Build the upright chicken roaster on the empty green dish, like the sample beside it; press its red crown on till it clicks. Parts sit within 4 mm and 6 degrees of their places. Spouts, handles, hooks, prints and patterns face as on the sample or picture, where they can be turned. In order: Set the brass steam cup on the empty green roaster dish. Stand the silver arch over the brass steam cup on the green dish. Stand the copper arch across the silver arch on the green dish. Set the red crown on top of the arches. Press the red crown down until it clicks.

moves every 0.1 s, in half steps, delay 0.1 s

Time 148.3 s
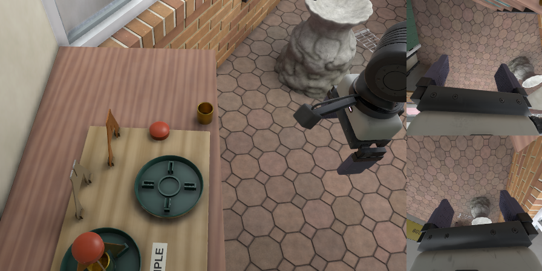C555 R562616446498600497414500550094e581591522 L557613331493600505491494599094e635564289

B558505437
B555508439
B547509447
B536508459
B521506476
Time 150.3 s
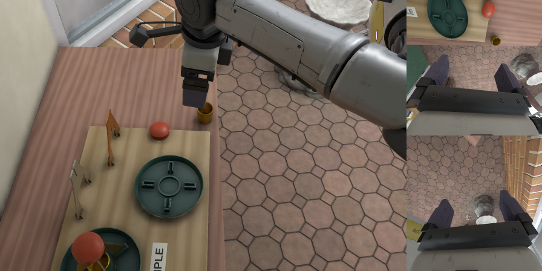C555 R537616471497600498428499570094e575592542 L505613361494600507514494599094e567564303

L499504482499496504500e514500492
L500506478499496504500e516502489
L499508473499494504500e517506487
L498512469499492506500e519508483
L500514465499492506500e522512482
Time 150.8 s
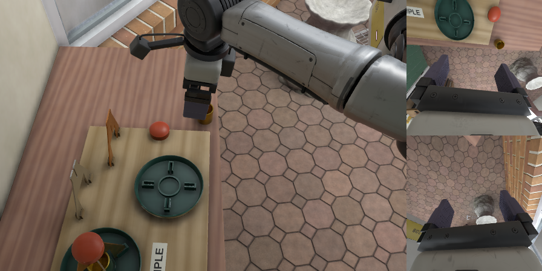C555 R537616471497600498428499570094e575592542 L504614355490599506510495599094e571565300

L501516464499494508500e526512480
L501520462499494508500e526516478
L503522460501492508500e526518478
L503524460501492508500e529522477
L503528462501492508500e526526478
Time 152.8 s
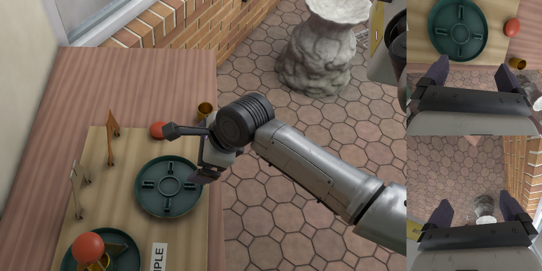C555 R537616471497600498428499570094e575591542 L506652347461590518513486598094e585601284

L499524559504518511500e472524507
L499520559502518511500e470522509
L501516559502518511500
L503512560502520513500
L506510558502520513500
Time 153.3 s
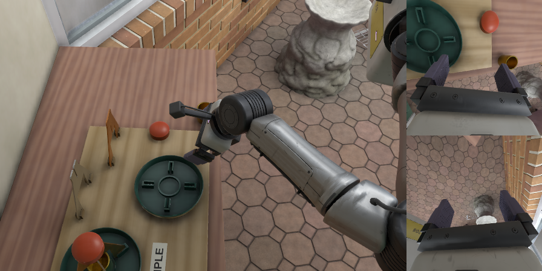C555 R537616471497600498428499570094e575592542 L506657363456585528530485594094e578608286

L508506556502520513500e472510511
L507504552502518511500
L507500550500518510500
L510500545500518510500e476508510
L511498541500518512500
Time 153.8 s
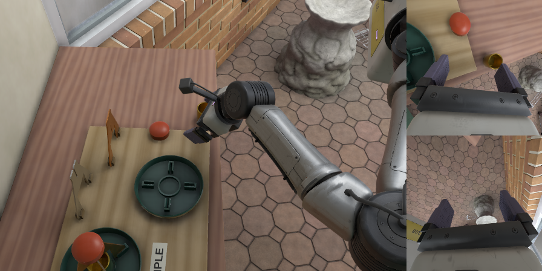C555 R537616471497600498428499570094e575591542 L508659377453580537548488587094e570611289

Re502500500 L510496534498516512500e475466512
Re500502500 L511498530499514508500e475460512
L509496530498516510500e477460514
Re500500498 L513496531496518511500e477466512
L514496525496516509500e484472509
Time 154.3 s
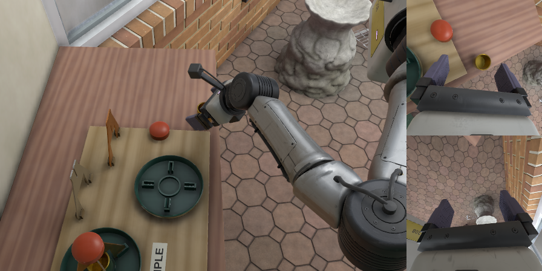C555 R537616471497600498428499570094e575592542 L510658385451576542559494580094e565608292

L511498518497510506500e489482506
L508498514499508506500e491486506
L506498511499508506500e493490507
L505498507499506504500e498492502
L505500505500504502500
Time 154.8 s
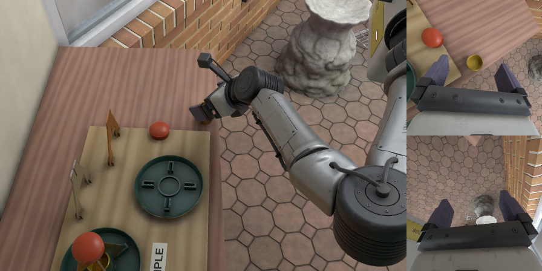C555 R537616471497600498428499570094e575591542 L512657390450574545567499574094e562603294

L503500505
L502498502500502500500
hold
hold
hold
L493516505498500500474
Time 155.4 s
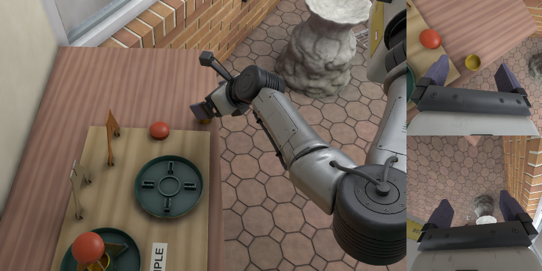C555 R537616471497600498428499570094e575591542 L513657390451574546568500573094e562602294

L488532512
L483546515e468518520
L483552517e470532519
Re500502500 L485546514e477530516
L490532510
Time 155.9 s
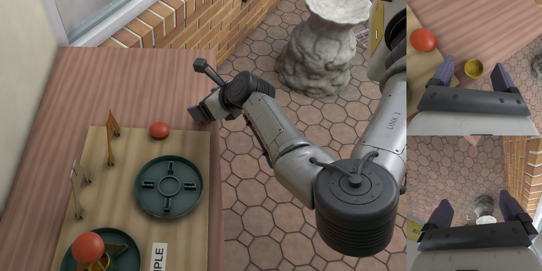C555 R537616471497600498428499570094e575591542 L510666393451574545568500573072e556605298

L495514505
hold
hold
L500502498500500500460
L500502498500500500460
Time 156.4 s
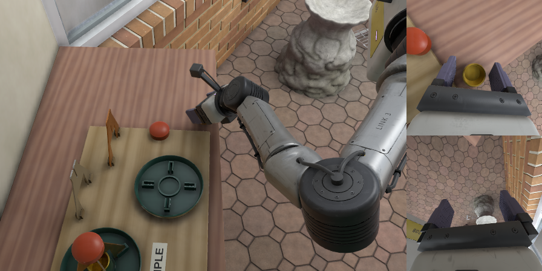C555 R537616471497600498428499570094e575591542 L508670395451574546568500573068e553608300

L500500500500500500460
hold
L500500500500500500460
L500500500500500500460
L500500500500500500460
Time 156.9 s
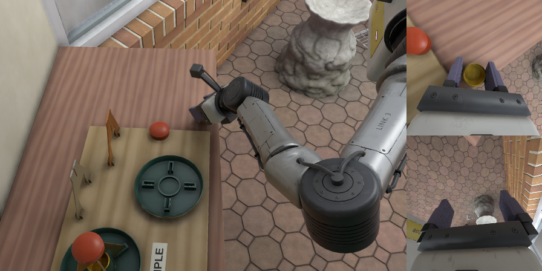C555 R537616471497600498428499570094e575591542 L508670395451574546568500573041e553608300

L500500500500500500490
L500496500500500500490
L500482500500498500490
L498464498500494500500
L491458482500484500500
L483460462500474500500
